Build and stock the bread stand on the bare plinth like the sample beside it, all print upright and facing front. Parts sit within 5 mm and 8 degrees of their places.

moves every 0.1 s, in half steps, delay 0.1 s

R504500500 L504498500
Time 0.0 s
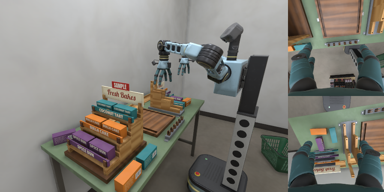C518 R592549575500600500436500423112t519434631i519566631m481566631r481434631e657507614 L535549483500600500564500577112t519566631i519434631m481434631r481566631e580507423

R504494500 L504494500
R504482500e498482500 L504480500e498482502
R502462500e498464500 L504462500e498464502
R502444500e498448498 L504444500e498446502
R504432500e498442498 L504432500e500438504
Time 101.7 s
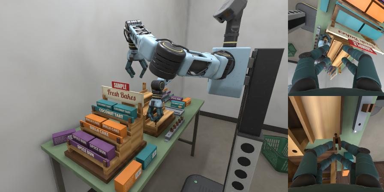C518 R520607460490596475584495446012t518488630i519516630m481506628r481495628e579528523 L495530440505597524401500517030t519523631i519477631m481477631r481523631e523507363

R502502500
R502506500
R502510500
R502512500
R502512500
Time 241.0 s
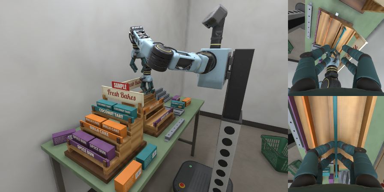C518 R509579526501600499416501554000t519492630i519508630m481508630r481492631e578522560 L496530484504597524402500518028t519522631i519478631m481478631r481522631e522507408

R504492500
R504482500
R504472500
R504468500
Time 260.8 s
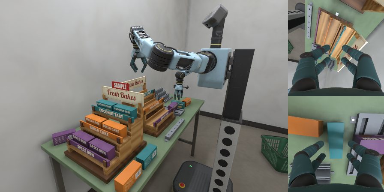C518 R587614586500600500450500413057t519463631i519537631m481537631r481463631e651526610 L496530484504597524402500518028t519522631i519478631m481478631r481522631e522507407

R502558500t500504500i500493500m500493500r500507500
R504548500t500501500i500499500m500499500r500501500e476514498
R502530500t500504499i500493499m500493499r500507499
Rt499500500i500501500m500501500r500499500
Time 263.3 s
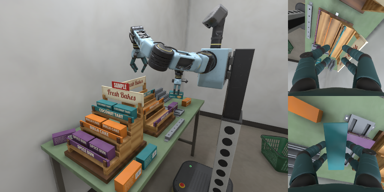C518 R578594578495600503478502402042t518471630i519529631m481529631r481471631e648522611 L496530484504597524402500518028t519522631i519478631m481478631r481522631e522507407

R414406418510448506500e384464493
R410412416510448506500e378464481
R406414416510448504500e378462473
R404416418510448504500e380458461
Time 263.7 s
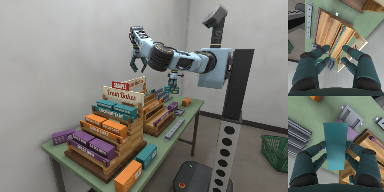C518 R564579566491599507508508401042t518471630i519529631m481529631r481471631e631516610 L496530484504597524402500518028t519522631i519478631m481478631r481522631e522507407

R402414424510446504500
R400412430512446506500
R396410440512446506500
R392414448514444506500
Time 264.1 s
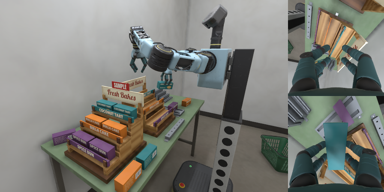C518 R547565554487599510537514408042t518471630i519529631m481529631r481471631e612509602 L496530484504597524402500518028t519522631i519478631m481478631r481522631e522507407

R384430451514444504500
R380452449516442504500
R376482443516444504500
R380510439516446504500e422500402
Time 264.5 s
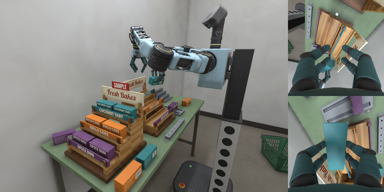C518 R527554545482598513563521426042t518471630i519529631m481529631r481471631e597504591 L496530484504597524402500518028t519522631i519478631m481478631r481522631e522507407

R396542442514454504500
R418560452512464504500
R448566470508478504500
R472560484504488504500
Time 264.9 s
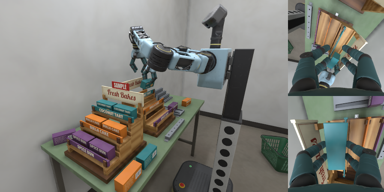C518 R510561536479597515580526445042t518471630i519529631m481529631r481471631e585505575 L496530484504597524402500518028t519522631i519478631m481478631r481522631e522507407

R490542496
hold
hold
hold
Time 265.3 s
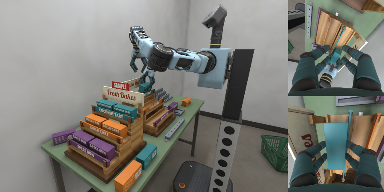C518 R508567534477596515581528449042t518471630i519529631m481529631r481471631e582510572 L496530484504597524402500519028t519522631i519478631m481478631r481522631e522507407

hold
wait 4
R504498502
R506498504
hold
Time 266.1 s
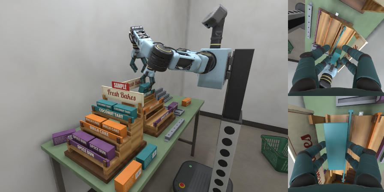C518 R508568534477596515581528448042t518471630i519529631m481529631r481471631e582510572 L496530484504597524402500518028t519522631i519478631m481478631r481522631e522507407

hold
hold
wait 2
R504502500
R504506500
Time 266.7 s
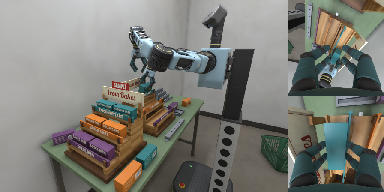C518 R508568535477596515581528448042t518471630i519529631m481529631r481471631e583510572 L496530484504597524402500518028t519522631i519478631m481478631r481522631e522507407

R504508500
R504510500
R504510500
R504512500
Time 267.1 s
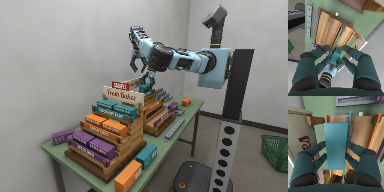C518 R508569535477596515581528448042t518471630i519529631m481529631r481471631e582510572 L496530484504597524402500518028t519522631i519478631m481478631r481522631e522507407

R504512502
R502512502
R502510502
R504510500
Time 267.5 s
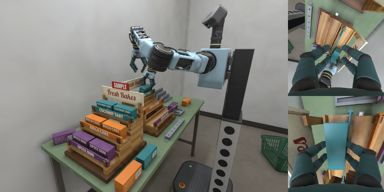C518 R508571535477596515581528448042t518471630i519529631m481529631r481471631e582512572 L496530484504597524402500518028t519522631i519478631m481478631r481522631e522507407

R504512500
R504512500
hold
hold
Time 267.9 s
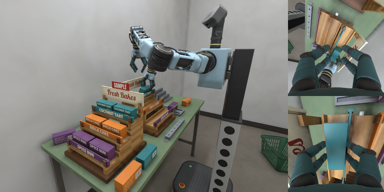C518 R508574535477596515581528448042t518471630i519529631m481529631r481471631e582513572 L496530484504597524402500518028t519522631i519478631m481478631r481522631e522507407

hold
R504502500t500504500i500493499m500493499r500507499
Rt500501500i500501500m500501500r500501500
Rt500498500i500502500m500502500r500498500
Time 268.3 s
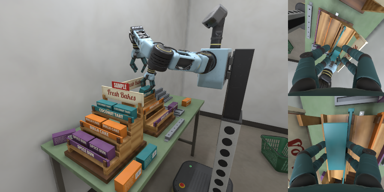C518 R508574535477596515581528448042t518470631i519529631m481529631r481471631e582513572 L496530484504597524402500518028t519522631i519478631m481478631r481522631e522507407

Rt500497500i500504500m500504500r500497500
hold
Rm500502500
R506492500t500498500i500502500m500502500r500498500
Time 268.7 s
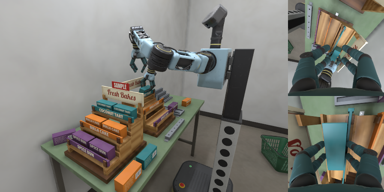C518 R508574535477596515581528448049t518467631i519532631m481533631r481467631e582513572 L496530484504597524402500518028t519522631i519478631m481478631r481522631e522507407

R508482498
R510470496
R512462496
R518462496t500498500i500503500m500503500r500498500
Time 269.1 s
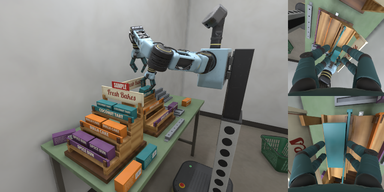C518 R509571534476596515581528448052t518465631i519533631m481534631r481465631e582512573 L496530484504597524402500518028t519522631i519478631m481478631r481522631e522507407

R526466498
R544480502i500503500m500503500r500498500e516480526
R566494506t500499500
R592510512
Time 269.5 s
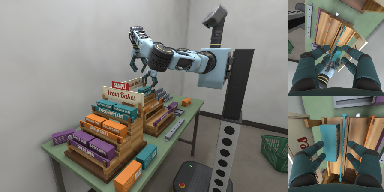C518 R513567534476596515581528448056t518464631i519536631m481536631r481464631e584509575 L496530484504597524402500518028t519522631i519478631m481478631r481522631e522507407

R616522517
R632534521
R638544525498500496500
R636556531496500492500
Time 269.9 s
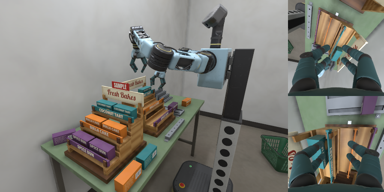C518 R531570537475596515581529449057t518463631i519536631m481536631r481464631e591508586 L496530484504597524402500518028t519522631i519478631m481478631r481522631e522507407

R630570537494500490500
R616584547492500486500e572532560
R600596560490498480500
R588596568486498476500
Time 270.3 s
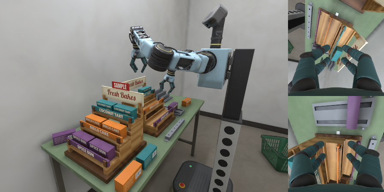C518 R551582543480597512582523448057t518463631i519536631m481537631r481464631e603512597 L496530484504597524402500518028t519522631i519478631m481478631r481522631e522507407

R586588574484498474500
R580578568484498476500
R570574554486498480500
R552566536490498484500
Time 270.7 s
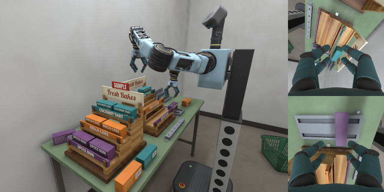C518 R564596554493600503585508448057t518463631i519536631m481537631r481464631e616519605 L496530484504597524402500518028t519522631i519478631m481478631r481522631e522508408

R530552520494498488500
R516536510
R506520504
hold
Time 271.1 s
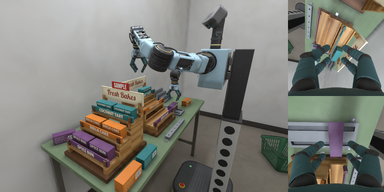C518 R569605558500600499586500449057t518463631i519536631m481537631r481464631e622523607 L496530484504597524402500518028t519522631i519478631m481478631r481522631e522508408

hold
hold
R502500500
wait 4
R502500498
hold
hold
hold
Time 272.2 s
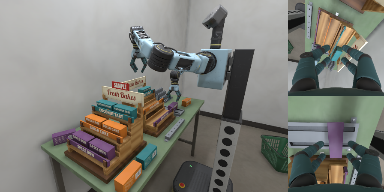C518 R569606558500600500586500448057t518463631i519536631m481537631r481464631e621523607 L496530484504597524402500518028t519522631i519478631m481478631r481522631e522508408

R502514500
R502530500
R502550500
R502560500t500501500i500499500m500499500r500501500e486524490
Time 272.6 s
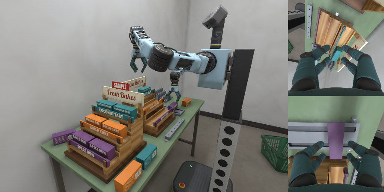C518 R569610557500600499586500449057t518463631i519536631m481537631r481464631e621525606 L496530484504597524402500518028t519522631i519478631m481478631r481522631e522508408

R502558500498502502500t500504500i500493500m500493500r500507500e488522490
R504548500t500501500i500499500m500499500r500501500
R502530500t500504500i500493500m500493500r500506500
Rt500499500i500501500m500501500r500498500
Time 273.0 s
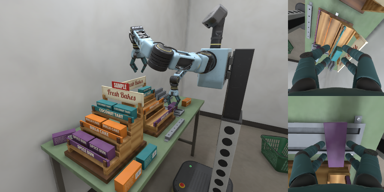C518 R569618557500600499585500448051t518466631i519533631m481533631r481467631e619529605 L496530484504597524402500518028t519522631i519478631m481478631r481522631e522507407

R502504500
Rt500505500i500495500m500495500r500505500
Rt500505500i500495500m500495500r500505500
hold
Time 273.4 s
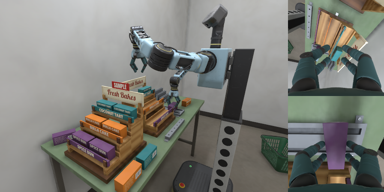C518 R569619557499600499585500448047t518468631i519531631m481531631r481468631e619529605 L496530484504597524402500518028t519522631i519478631m481478631r481522631e522507407

Rt500501500i500499500m500499500r500501500
Rt500504499i500493499m500493499r500507499
Rt500508498i500487497m500487497r500513497
Rt500510498i500484496m500484496r500516496
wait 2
R502484500i500486497m500486497
R502466498
R502440496
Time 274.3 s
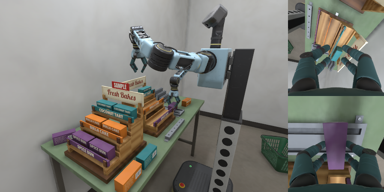C518 R569618557499600499585500448042t518471630i519529631m481529631r481471631e619529605 L496530484504597524402500518028t519522631i519478631m481478631r481522631e522507407

R498418490
R492400470
R482390446
R470398416
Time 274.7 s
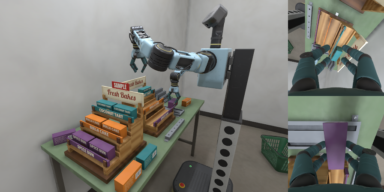C518 R569607556499600499585500448042t518471630i519529631m481529631r481471631e620524606 L496530484504597524402500518028t519522631i519478631m481478631r481522631e522507407

R462412392e408472454
R453432376e390480434
R445448368502500500500e384482421
R437458368504500508500
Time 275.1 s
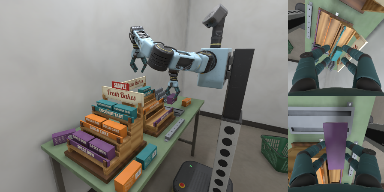C518 R562592541499600499585500448042t518471630i519529631m481529631r481471631e608519600 L496530484504597524402500518028t519522631i519478631m481478631r481522631e522507407

R433466376508500514500
R440484392512502522500
R450508408514502528500
R466540430516502530500
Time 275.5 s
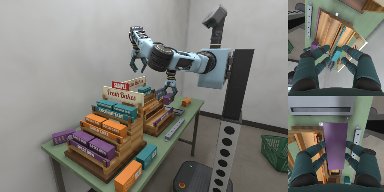C518 R552587520494600504585507448042t518471630i519529631m481529631r481471631e590517585 L496530484504597524402500518028t519522631i519478631m481478631r481522631e522507407

R478564450516502528500
R490570470512502522500
R496562486508500518500
R500542496
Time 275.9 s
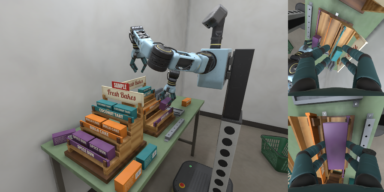C518 R546595511480597513582524448042t518471630i519529631m481529631r481471631e583520573 L496530484504597524402500518028t519522631i519478631m481478631r481522631e522507408

hold
hold
hold
hold
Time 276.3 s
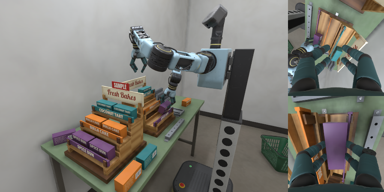C518 R546600510476596514581528449042t518471630i519529631m481529631r481471631e582522571 L496530484504597524402500518028t519522631i519478631m481478631r481522631e522507408

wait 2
R504500500
R504504500
R504508500500502500500
R502510500
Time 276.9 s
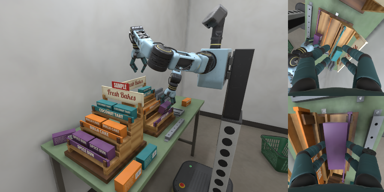C518 R546601510476596514581528449042t518471630i519529631m481529631r481471631e582523571 L496530484504597524402500518028t519522631i519478631m481478631r481522631e522507408

R502510500
R502512500
R502512500
R502512502
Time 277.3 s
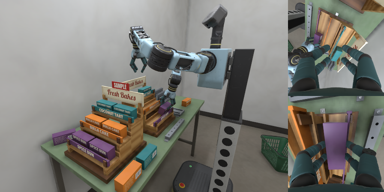C518 R546603510476596514581528448042t518471630i519529631m481529631r481471631e582524570 L496530484504597524402500518028t519522631i519478631m481478631r481522631e522507408

R504512502
R504512502
R504512500
R504512500
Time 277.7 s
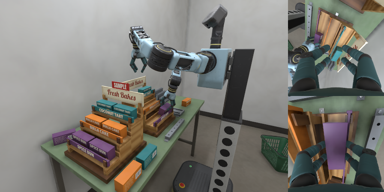C518 R546605510476596515581528448042t518471630i519529631m481529631r481471631e582525570 L496530484504597524402500518028t519522631i519478631m481478631r481522631e522507408

R504510500
R502504500
R502502500
hold
hold
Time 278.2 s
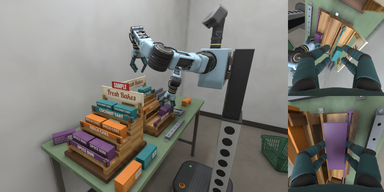C518 R546606510476596514581528448042t518471630i519528631m481529631r481471631e582526570 L496530484504597524402500518028t519522631i519478631m481478631r481522631e522507408

R502498500
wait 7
Rt500506499i500490498m500490498r500510498
Rt500502500i500497500m500497500r500503500
Rt500499500i500501500m500501500r500499500
Rt500497500i500503500m500503500r500497500
Rt500497500i500503500m500503500
hold
R504498500t500498500i500502500m500502500r500498500
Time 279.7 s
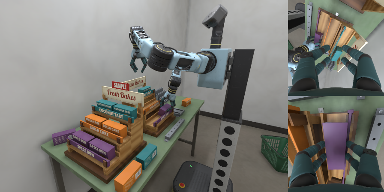C518 R546606510476596514581528448047t518467631i519531631m481531631r481468631e582526570 L496530484504597524402500518028t519522631i519478631m481478631r481522631e522507408

R506490498i500502500m500502500
R510478496
R512468496
R514460496t500498500i500504500m500503500r500498500
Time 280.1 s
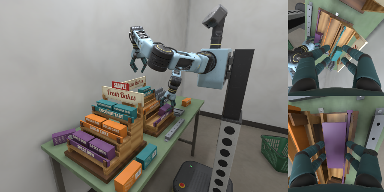C518 R546605510476596514581528448051t518466631i519533631m481533631r481466631e582525570 L496530484504597524402500518028t519522631i519478631m481478631r481522631e522507408

R520452500498502498500m500503500
R528448508m500503500r500497500
R540460532496502494500t500499500r500498500
R552476556496502494500
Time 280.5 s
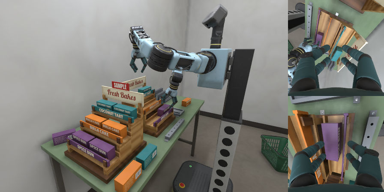C518 R549598510476596514580528447056t518464631i519536631m481536631r481464631e582522572 L496530484504597524402500518028t519522631i519478631m481478631r481522631e522507408

R562498588496504492500
R570514610494504492500
R573524624494504490500
R573528632494504490500
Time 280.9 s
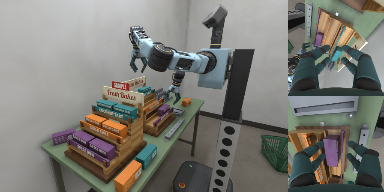C518 R558596521480597511580523445057t518464631i519537631m481536631r481463631e590520585 L496530484504597524402500518028t519522631i519478631m481478631r481522631e522507408

R571528636496504490500e622486599
R571524638496504490500e632480587
R571522640496504490500
R571518640496504492500
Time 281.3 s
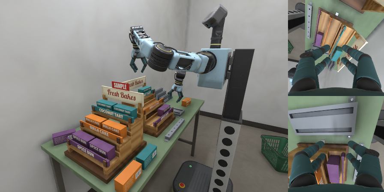C518 R569600543485598509580517443057t518464631i519537631m481536631r481463631e609518602 L496530484504597524402500518028t519522631i519478631m481478631r481522631e522507407

R573514640494504492500
R575510638494504492500e674504529
R581508634496504490500e678512513
R589504630496504490500e674522491
